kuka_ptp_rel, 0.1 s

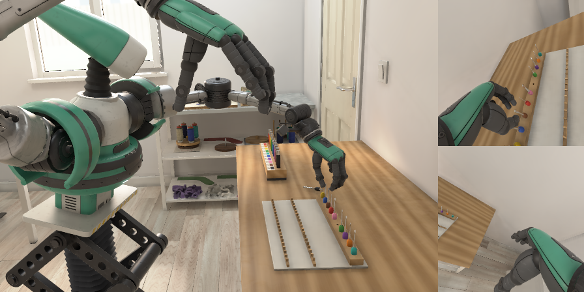R joints 8 121 31 90 114 -79 16, 482 -387 435, 0 0 -100, 100 0 0, 96, tips 15 -12 123, 21 106 124, 4 106 125, -13 107 122, -28 104 102. L joints 104 50 -101 86 90 -43 4, 641 189 93, 4 -1 -100, -84 54 -4, 19, tips 15 -30 124, 24 -64 125, 6 -64 125, -10 -40 66, -21 -39 60. Torso joints 200. Base. Camera 603 -880 522, -24 93 -28, 97 24 -5

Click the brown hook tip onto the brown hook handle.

R: PTP_REL {A1 0.07, A2 -0.05, A3 -0.01, A4 0.04, A5 -0.02, A6 -0.03, A7 0.01}
L: PTP_REL {A1 -1.50, A2 -0.17, A3 -0.09, A4 -0.42, A5 -0.67, A6 1.49, A7 -0.08}
L: GRIP(18.9)
